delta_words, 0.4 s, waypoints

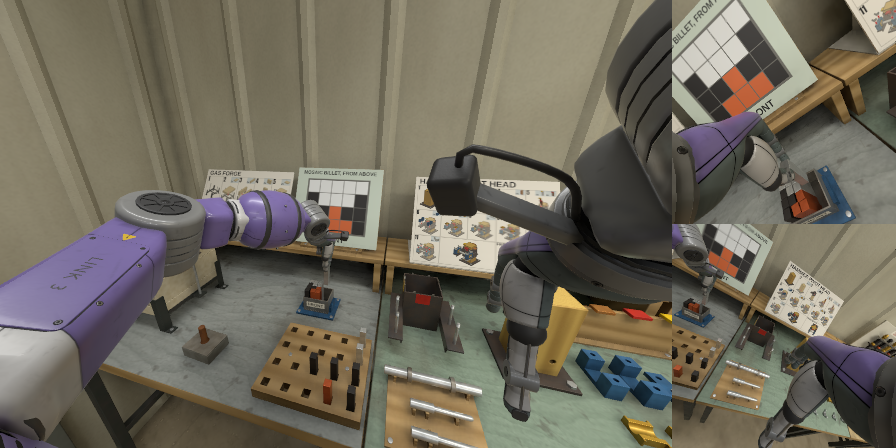R 163 178 162, 0 100 0, 49 0 87, 96, tips 15 -12 123, 21 106 124, 4 106 125, -13 107 122. L -28 361 613, -3 100 5, -20 5 -98, 2, tips 15 -34 124, 16 -58 125, 6 -45 63, -10 -43 56. Base. Camera 1281, 0 34 94, 100 0 0

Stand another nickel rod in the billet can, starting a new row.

R right 0 L down 30 away 7 tipaway 1 ccw 1 close 2t505472488i505527487m500501500r500501501 B500500500
